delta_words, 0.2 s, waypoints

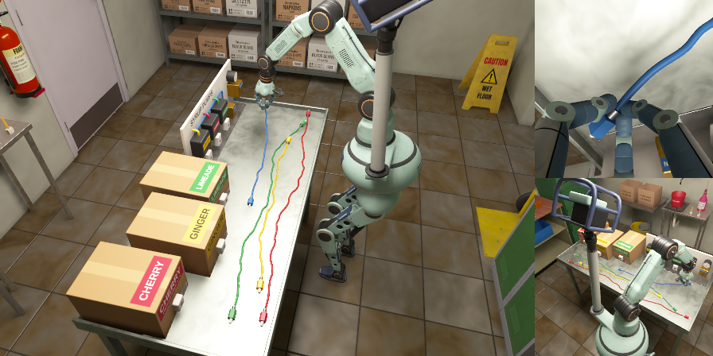R -23 1059 1606, -9 99 6, -91 -6 -41, 4, tips 0 -17 146, 2 3 146, -8 4 142. Base. Camera 1154, 0 69 72, 100 0 0

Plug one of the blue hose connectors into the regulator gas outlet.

R right 3 up 11 away 17 ccw 10 open 9t500521488i475484478m518490487 B500500500
